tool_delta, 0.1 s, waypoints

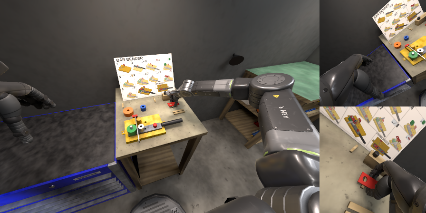R 106 502 583, -1 100 3, -30 -4 95, 32, tips 15 18 124, 24 64 126, 6 65 125, -10 40 61, -21 40 55. L -311 219 182, 1 100 1, 29 0 -96, 96, tips 15 13 123, 21 -106 124, 4 -106 125, -12 -107 121, -28 -103 103. Base. Head -17 40. Camera 520, 1 68 73, 100 -1 0

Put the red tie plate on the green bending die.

R500501487501500501485t501509499i499494498m500496499r500501495l500501497 L500500500500500500500t500500500i500500500m500500500r500501500l500499499 B500500500 E499498
